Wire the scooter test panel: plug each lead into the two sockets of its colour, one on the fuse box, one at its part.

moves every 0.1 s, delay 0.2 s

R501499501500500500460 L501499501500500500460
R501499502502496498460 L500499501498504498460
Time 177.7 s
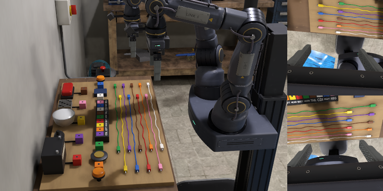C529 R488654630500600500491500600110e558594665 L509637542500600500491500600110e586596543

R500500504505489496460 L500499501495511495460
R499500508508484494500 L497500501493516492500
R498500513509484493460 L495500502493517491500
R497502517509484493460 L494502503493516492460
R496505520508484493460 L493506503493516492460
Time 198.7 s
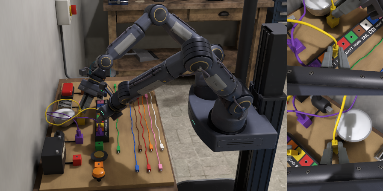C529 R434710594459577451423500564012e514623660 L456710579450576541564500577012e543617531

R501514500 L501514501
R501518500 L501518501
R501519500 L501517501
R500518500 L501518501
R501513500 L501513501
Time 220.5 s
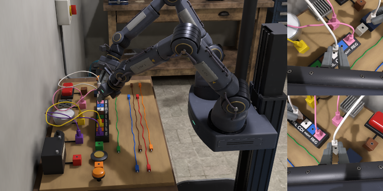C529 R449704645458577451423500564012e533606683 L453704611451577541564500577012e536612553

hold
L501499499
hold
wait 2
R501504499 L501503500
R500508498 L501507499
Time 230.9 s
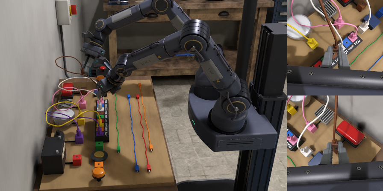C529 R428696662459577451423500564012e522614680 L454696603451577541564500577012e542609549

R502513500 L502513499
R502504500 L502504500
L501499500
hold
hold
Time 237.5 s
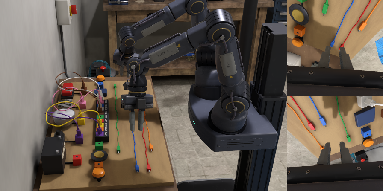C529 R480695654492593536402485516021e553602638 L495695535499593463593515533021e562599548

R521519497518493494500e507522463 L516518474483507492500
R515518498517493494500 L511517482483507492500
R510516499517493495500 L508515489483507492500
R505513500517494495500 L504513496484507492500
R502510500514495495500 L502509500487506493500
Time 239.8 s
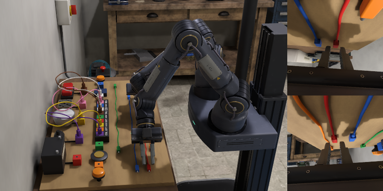C529 R493718651494564576400500492021e553626608 L504718518507565424600500509021e536611558

hold
hold
R501499501500500500479 L501499501499500500479
hold
R501500501
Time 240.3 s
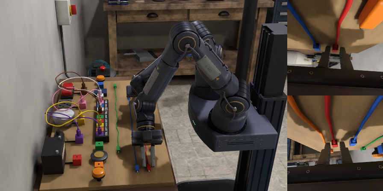C529 R493720651493564576400500491021e553627607 L505720518507565424600500509021e535612558

hold
hold
hold
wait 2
R501485500497501501500e507489506 L501484502503499502500
R502469499493503502500e512475516 L501468503506498503500
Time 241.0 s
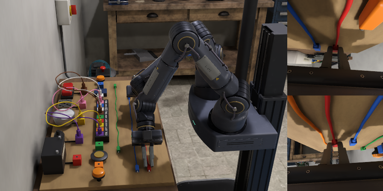C529 R493720651493564576400500491012e553627607 L505720518507564423600500509012e535612558

R503456498488505504500 L502455503511495506500
R503453496485506505500 L502452503514493507500
R503452492483507506500 L502451503516493509500
R504456487483507506500 L502456504516493509500
R503459481482507506500e518474535 L501459504517493509500
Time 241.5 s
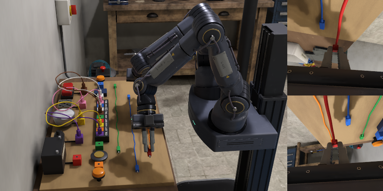C529 R494699648494579561400492501012e561609623 L505699519505579439598508518012e559600549

R503464476482507505500e516481529 L500463505517493508500
R499470471482507505500e510487523 L494469506516493508500
R495475467482508506500e505491518 L487474506516492509500
R489482465482508506500e499495511 L477481505517492509500
R484487463482507505500e494499505 L471487505517493509500
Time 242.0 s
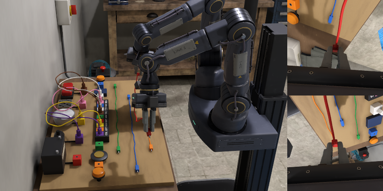C529 R494682636492593536402485516012e568600636 L503682521499593463593514533012e575597544

R479492460481507506500 L463493505517493509500
R476496459481507506500 L457496505516493509500
R472498460482507506500 L453497504516493509500
R470498460482507506500 L451497504517493509500
R470498463482507506500 L450498504517493509500
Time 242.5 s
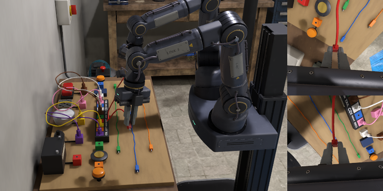C529 R482677613484599503408484536012e562600638 L482677524485599494584516552012e565600542

R469498465481507506500 L449498504516493510500
R469499468481507506500e482506497 L451499504516493510500
R470502471481507507500e483506497 L453501503517492509500
R473511476481507507500 L457510503517492509500
R476522482482507506500 L463521504516493509500
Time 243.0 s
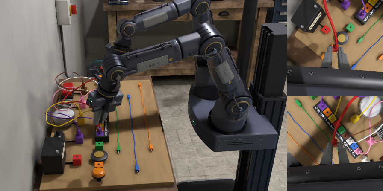C529 R465677595473593474415490552012e553603636 L456677525469593521574510566012e548610537

R480534488482507506500 L469533504517492510500
R485542493482507506500 L476541503516493509500
R492545498487505505500 L487545502512495507500
R497543501493503503500 L495543502506497504500
R500536502e476513507 L500535502
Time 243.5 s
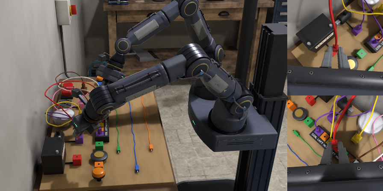C529 R455695588460578452423499563012e540606643 L440695526452578540565501576012e539623527

R501527502e482512503 L501527502
R502515502e489507501 L501515501500500500500
R502505501e495503500
Re499501499
L502499502
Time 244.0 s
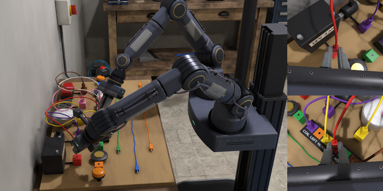C529 R455706588459577451423500564012e532610646 L440707526451577541564500577012e537628524

hold
hold
hold
L501498501
R501499502
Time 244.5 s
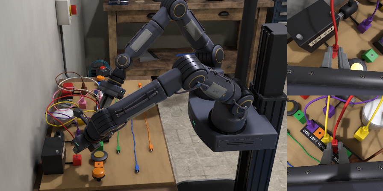C529 R455707588459577451423500564012e532610645 L440707526451577541564500577012e537628524

hold
hold
hold
hold
hold
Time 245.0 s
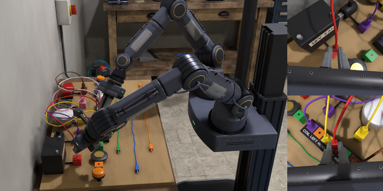C529 R455706588459577451423500564012e532610646 L440706526451577541564500577012e537628524

hold
R501504501 L500503501
R501509500 L500507501
R500510501 L500508501
R500507501 L501507501
R501509501 L501508501
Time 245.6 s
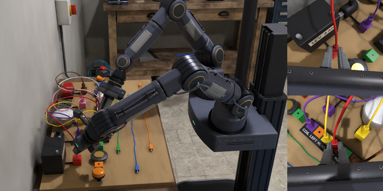C529 R455709588459577451423500564012e530612646 L440709526451577541564500577012e536629524

R501513501 L501512501
R501517501 L501516501
R500520501 L501519501500500499500
R500520501501500498500 L501517501
R501517501 L501516501
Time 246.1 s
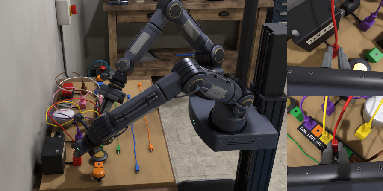C529 R455712588457575450423499564012e526614650 L440712526450576541564501577012e535632522

R501508501 L501508501
R501500501 L501499501
R501498501 L501497501
hold
R501498501
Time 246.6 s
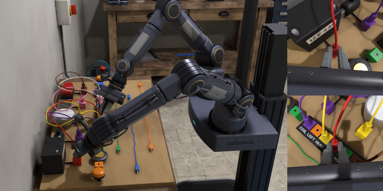C529 R455712588458576450423500564012e528613648 L440712526451576541564500577012e536631523

hold
hold
hold
R501498501500500500510 L501497501500500500510
R501498501500500500506 L501497501500500500506
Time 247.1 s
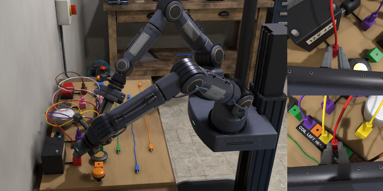C529 R455712588459577451423500564012e528613647 L440712526451577541564500577012e536631523

hold
hold
hold
hold
R501498502 L502498501
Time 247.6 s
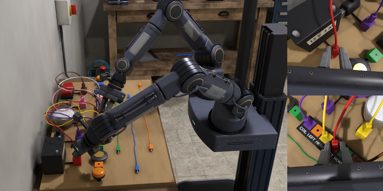C529 R455711588459577451423500564018e528613647 L440711526451577541564500577018e536630523

R504487505 L505487498499500500500
R507475508501499500500e521487494 L508474496498501499500
R507468508507497498500e531488477 L508467497492503497500
R504469509514494496500e530495467 L506470501487506494500
R502471515517493495500 L506472505484508492500
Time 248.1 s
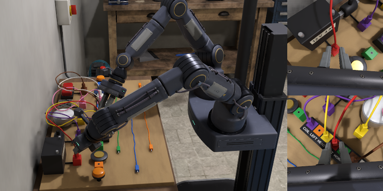C529 R457703591461579453422498563018e536608644 L442703524453580538566502575018e538625526

R502473523518494494503 L509474507483508492503
R503479532518494494500 L513479509483507492500
R504487538518493495500 L516486510483507492500
R504495544518493495500 L517494511483508492500
R504498547518493494500e497502498 L518498512484508492500e500487525
